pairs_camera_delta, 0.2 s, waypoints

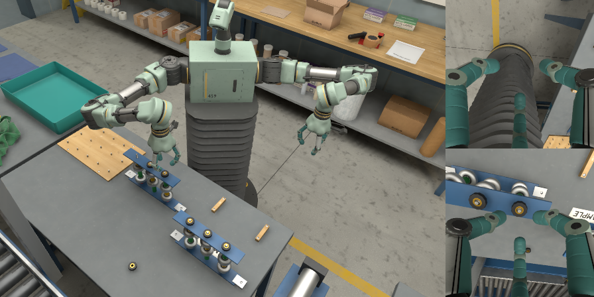R -214 51 1231, -5 71 70, 58 60 -56, 41, tips 0 -29 146, 24 14 147, -25 14 146. L 347 -13 1314, -5 71 70, -1 70 -71, 60, tips 0 37 146, 33 -19 146, -33 -19 147. Base. Camera 1136, 5 -71 -70

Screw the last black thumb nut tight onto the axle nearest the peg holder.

R: position x=-3 y=-1 z=+1 rotation rx=-0.1 ry=+0.1 rz=-0.1 grip=+1 thumb thumb_x=+0 thumb_y=+0 thumb_z=-1 index index_x=+0 index_y=-1 index_z=+0 middle middle_x=+0 middle_y=+0 middle_z=+0 | L: position x=-3 y=-2 z=+0 rotation rx=-0.1 ry=+0.1 rz=-0.1 grip=+1 thumb thumb_x=+0 thumb_y=+0 thumb_z=+0 index index_x=+0 index_y=+0 index_z=+0 middle middle_x=+0 middle_y=+0 middle_z=+0 | base forward=+7 left=+8 turn_left=+0.0
